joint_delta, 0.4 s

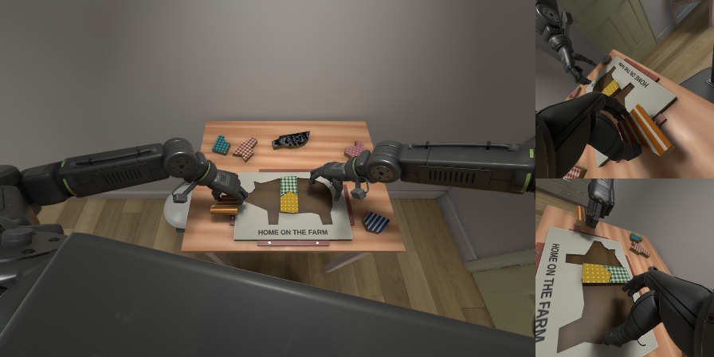R joints 89 43 -123 110 79 -26 13, 426 -87 77, -18 0 -98, 50 86 -9, 68, tips 13 -1 105, 20 80 105, 5 80 105, -9 34 55, -18 33 50. L joints 32 66 -63 124 74 -51 -32, 343 175 67, -2 7 -100, -16 98 8, 42, tips 13 -11 104, 20 -66 105, 5 -66 105, -8 -35 48, -18 -34 44. Torso joints 755. Base. Head 12 60. Camera 119 15 629, 49 10 -87, 21 -98 0

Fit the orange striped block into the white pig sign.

R388712589651090369995500t500500500i500500500m500500500r500500500l501500499 L606322451397584314258485t501485498i499508499m500509498r500499499l500499499 B500500500
